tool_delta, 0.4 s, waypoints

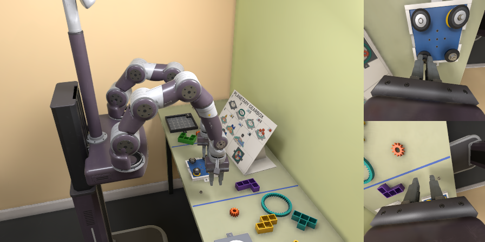R 129 919 985, -1 100 0, -100 -1 -6, 28. L 106 979 1253, -1 100 0, -100 -1 3, 12. Base. Camera 1040, -1 52 85, 100 2 0

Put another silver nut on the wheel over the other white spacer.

R500500500500500500500 L500500502499500597489 B500500500
